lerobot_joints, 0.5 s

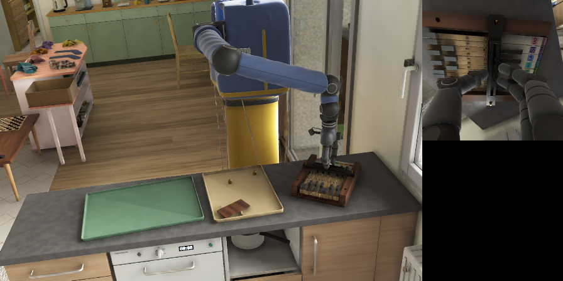R joints 95 -4 -108 87 -70 8 32, 674 256 108, -4 3 -100, -87 50 5, 20, tips 0 -21 176, 15 21 178, -15 21 178. Torso joints 857. Base. Camera 2379 -223 1131, -89 -1 -45, 3 100 -8
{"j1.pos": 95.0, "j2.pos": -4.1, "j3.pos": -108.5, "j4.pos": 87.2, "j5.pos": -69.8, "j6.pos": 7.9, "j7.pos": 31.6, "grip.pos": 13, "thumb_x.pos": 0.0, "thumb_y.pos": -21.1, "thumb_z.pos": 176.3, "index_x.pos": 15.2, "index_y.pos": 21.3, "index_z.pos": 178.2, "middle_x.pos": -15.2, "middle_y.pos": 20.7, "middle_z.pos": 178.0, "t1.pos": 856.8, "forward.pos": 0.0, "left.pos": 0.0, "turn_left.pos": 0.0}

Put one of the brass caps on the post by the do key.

{"j1.pos": 97.9, "j2.pos": 6.1, "j3.pos": -108.1, "j4.pos": 99.3, "j5.pos": -70.1, "j6.pos": 6.7, "j7.pos": 32.9, "grip.pos": 11, "thumb_x.pos": 0.0, "thumb_y.pos": -21.0, "thumb_z.pos": 176.9, "index_x.pos": 15.2, "index_y.pos": 19.1, "index_z.pos": 178.3, "middle_x.pos": -15.2, "middle_y.pos": 18.6, "middle_z.pos": 178.1, "t1.pos": 855.9, "forward.pos": 0.0, "left.pos": 0.0, "turn_left.pos": 0.0}
